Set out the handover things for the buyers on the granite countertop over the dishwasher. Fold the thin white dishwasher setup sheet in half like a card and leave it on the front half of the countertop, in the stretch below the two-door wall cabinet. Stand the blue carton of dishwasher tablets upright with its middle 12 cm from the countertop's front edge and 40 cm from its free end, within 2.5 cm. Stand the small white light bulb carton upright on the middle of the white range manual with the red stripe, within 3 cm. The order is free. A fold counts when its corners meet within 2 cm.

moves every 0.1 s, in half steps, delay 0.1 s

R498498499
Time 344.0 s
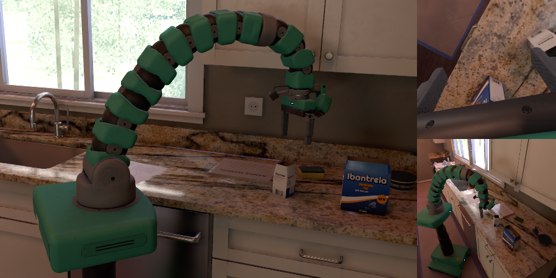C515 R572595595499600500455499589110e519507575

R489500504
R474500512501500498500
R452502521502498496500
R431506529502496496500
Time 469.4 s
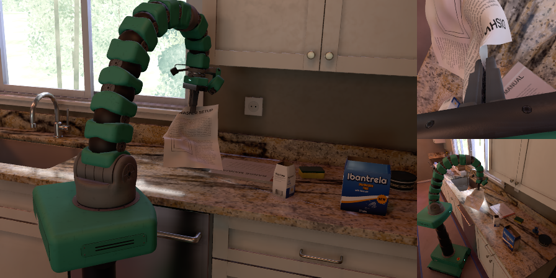C515 R488589660489599491452502587002e471499616

R503504499517498510500
R503506499523498513500e544502450
R504504497524498516500
R504504502524500516500
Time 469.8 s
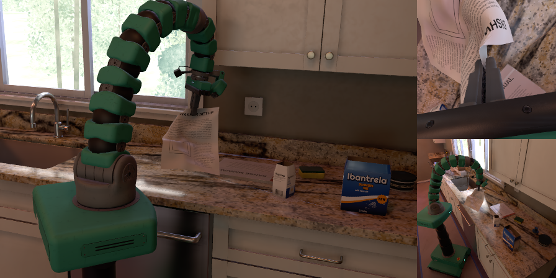C515 R489590660479598506451484586002e480499607

R503506499525500517500
R504504497526498515500
R503502499526498515500
R503504499526498515500
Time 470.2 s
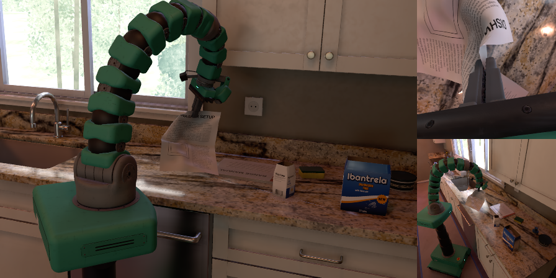C515 R489592660468592524453463580002e490503595

R503506499525498517500
R503506499525498517500
R505504498524500516500
R504502497524500516500
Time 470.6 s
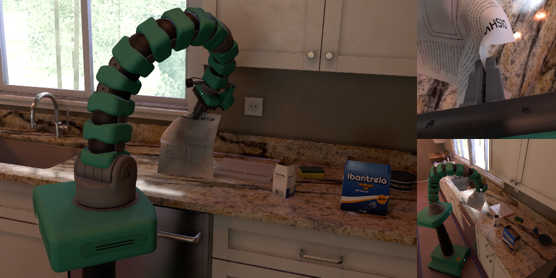C515 R490593660457581540458443571002e500511583

R504504497526498515500
R504504497526498515500
R502504496525498517500
R501502498525498517500e532556460
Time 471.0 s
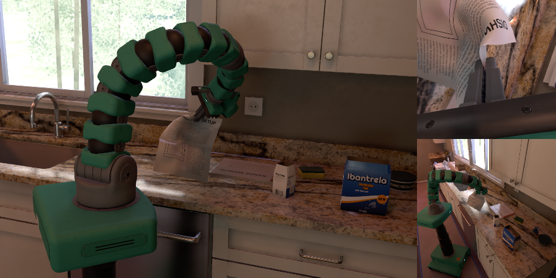C515 R490594660448567553465426558002e509523573

R504502497525498517500
R504504497525498517500e529552472
R504502495525498517500
R506502496524498516500
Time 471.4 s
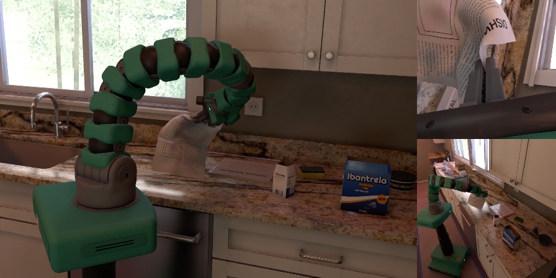C515 R491595659440548564474413542002e515535566

R504500495526498515500
R502500496525498517500
R502500496524498516500
R504502497523498513500
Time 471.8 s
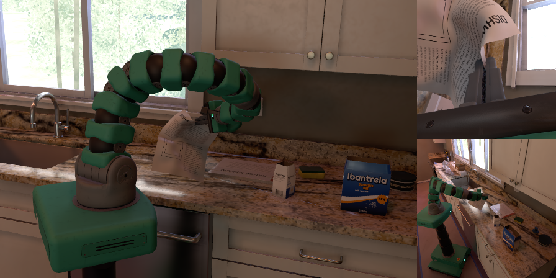C515 R492596659435531570483405526002e518544563

R502500496517498510500
R502498496512498508500
hold
R500498500502500501500
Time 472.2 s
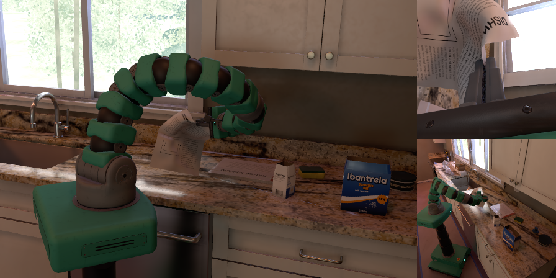C515 R493596658433518572490402515002e522551563

hold
hold
R498496499
hold
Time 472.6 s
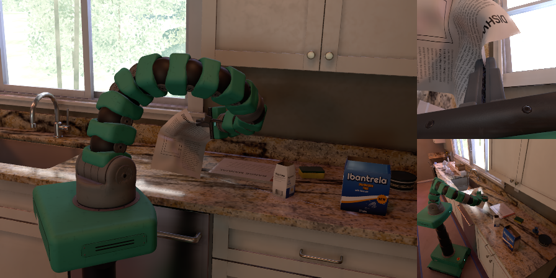C515 R493596658433517572490402514002e522551563

hold
hold
hold
hold
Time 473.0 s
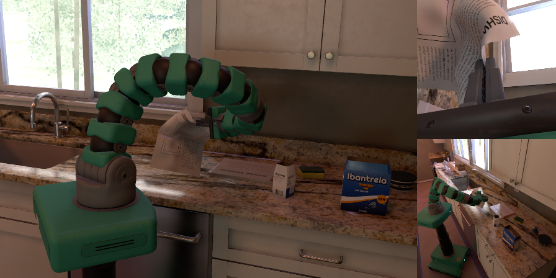C515 R493596658433517572490402514002e522551563

hold
hold
hold
hold
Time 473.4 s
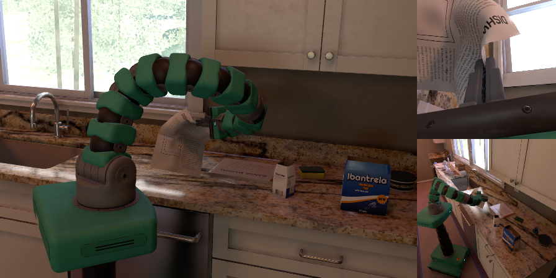C515 R493596658433517572490402514002e522551563

hold
hold
hold
hold
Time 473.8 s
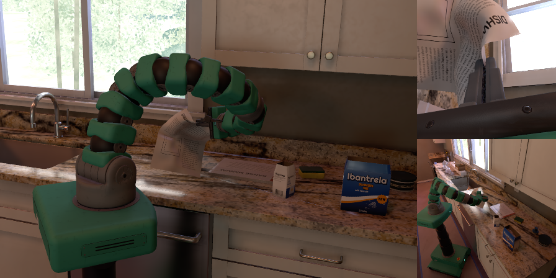C515 R493596658433517572490402514002e522551563

hold
hold
hold
hold
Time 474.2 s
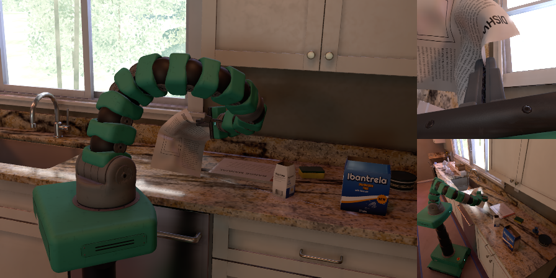C515 R493596658433517572490402514002e522551563

hold
R497502501505500498500
R496506500512500494500
R493510501515498492500
R493510501518498491500e510510507
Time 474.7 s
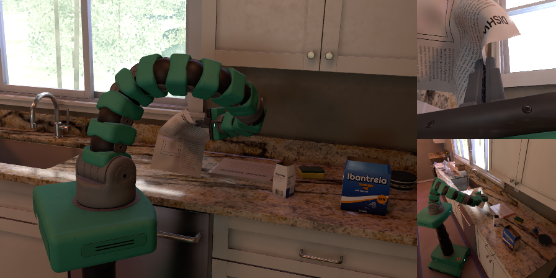C515 R492597659433515573487401509002e522553563

R493512501518498491500e511510510
R493514501518498491500e512518508
R490512502520498492500e507522508
R491512500520498492500e509524509
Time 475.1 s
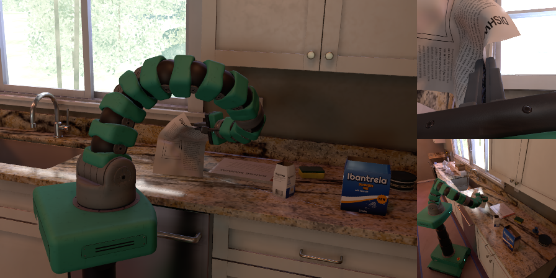C515 R491600659433510574480402495002e524557564

R495516496518498491500e510520507
R500522491515498492500e514520509
R506526483509498495500e517516506
R511526477e518504500
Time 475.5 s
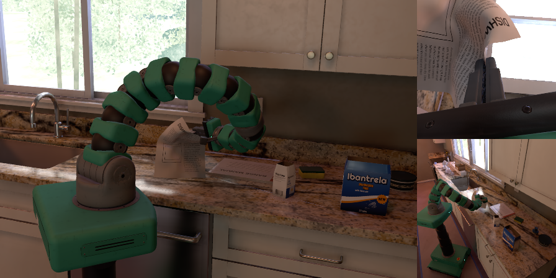C515 R491605658433504574475405483002e527561565

R514524471e518502495
R518522467
R520520463499500497500
R521518461497500496500e516498481
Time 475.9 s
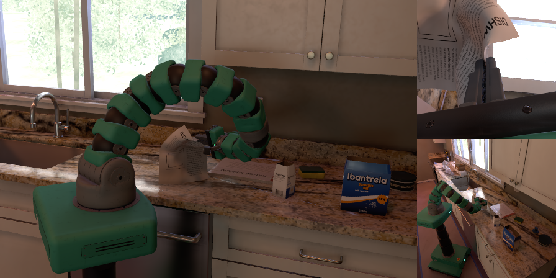C515 R495611651433504574475405483002e530562562

R520514459
R523514458496500498500
R524512458496500498500
R523516458495500496500
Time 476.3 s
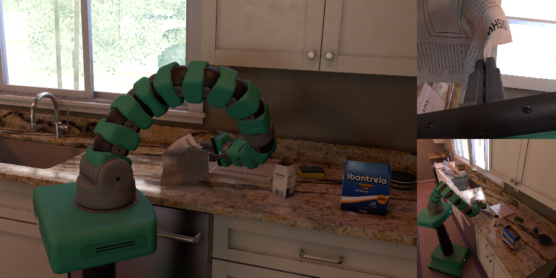C515 R500614642434507574473405485002e533562556

R522520459495502496500
R519520460494502495500
R516518468493502497500
R513516473495500497500
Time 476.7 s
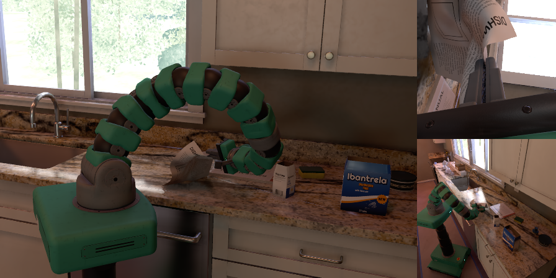C515 R504619634435512575470405489002e534562550

R508510484497500496500
hold
hold
hold
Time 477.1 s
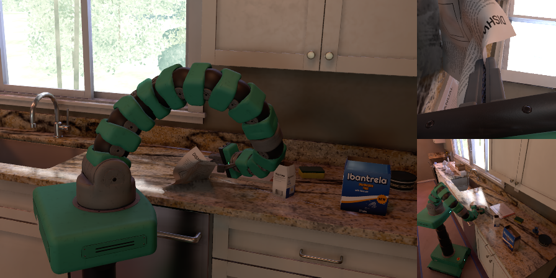C515 R506621631436514575468406491002e534562549

hold
hold
hold
hold
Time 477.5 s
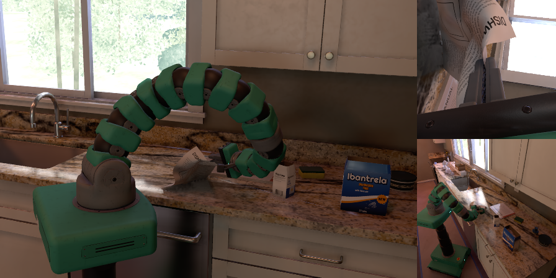C515 R506621631436514575468406491002e534562549

hold
hold
hold
hold
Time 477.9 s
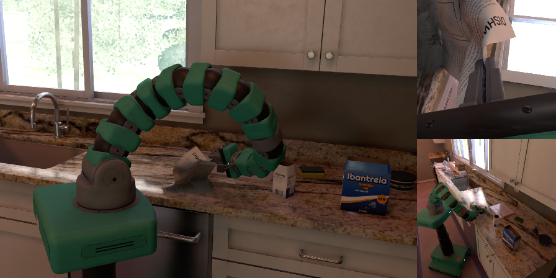C515 R506621631436514575468406491002e534562549

R501512494497500501500
R502528486494502499500
R502540481492502498500
R501544480490502497500
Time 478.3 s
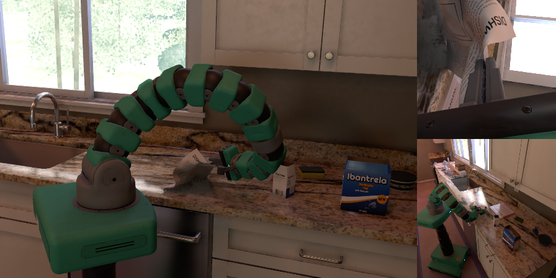C515 R507625629436516575468405494002e535565548

R502546483487502498500
R502546483486504498500
R500546487484504497500
R499542488486502498500
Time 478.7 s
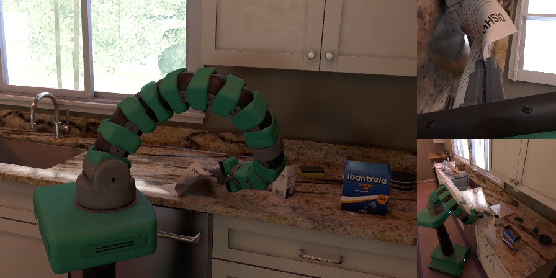C515 R507636626438524575468405503002e536569547

R500536491487502498500
R499530493487502498500
R498516495492502498500
R498504499
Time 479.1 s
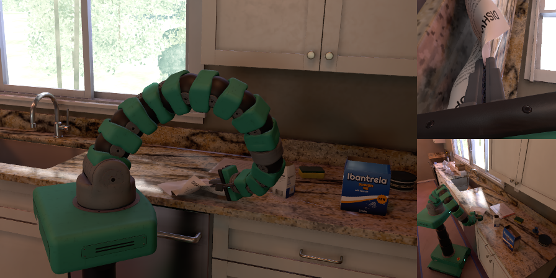C515 R507644624439531573467406512002e537570548

hold
hold
hold
hold
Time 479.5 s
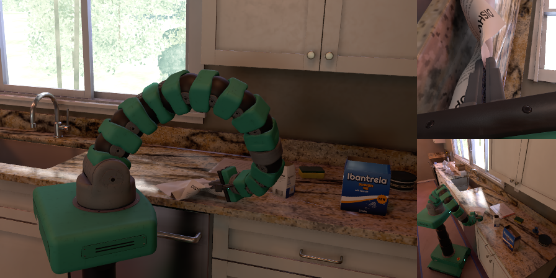C515 R507644624440531573467406513002e537570548

hold
R500498500500500500534
hold
hold
hold
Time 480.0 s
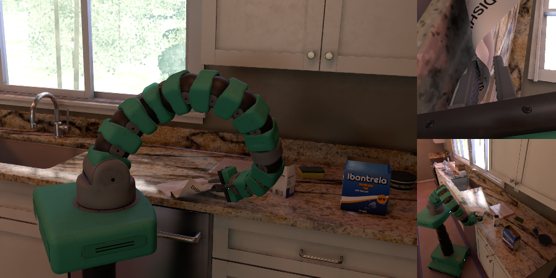C515 R507644624440531573467406513036e537570548

hold
hold
hold
hold
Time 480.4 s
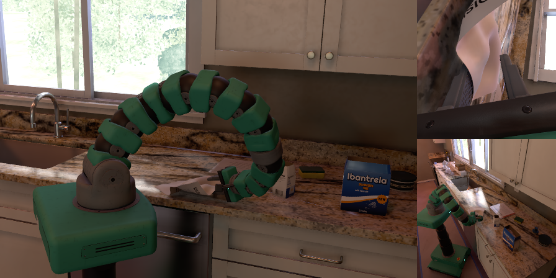C515 R507644624440531573467406513036e537570548

R509494486
R520492472
R529490463498500499500
R530488461496502498500
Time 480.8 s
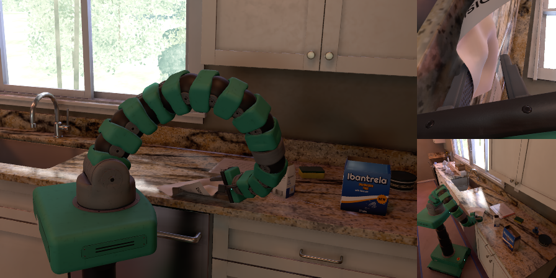C515 R511643619440532573467407513036e537569544

R519482465489510499500
R507476472479516497500
R499472479473520496500
R493474483473522496500
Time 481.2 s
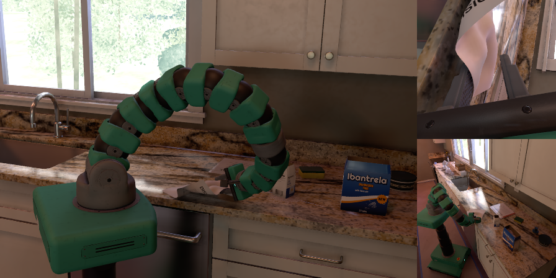C515 R513639613447541574467409526036e535562538

R493474483473522496500
R493474483471522495500
R494472486471522495500
R493474483472522498500
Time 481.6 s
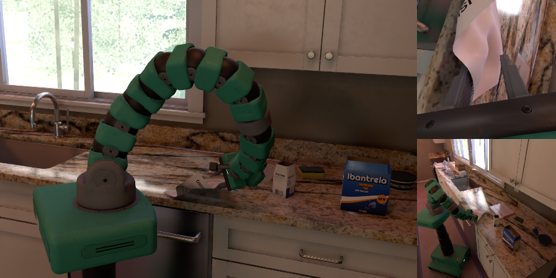C515 R512634609463560571472420553036e522543534

R491474482472522498500
R493474483471522495500
R488472488473520496500
R491474491472522498500
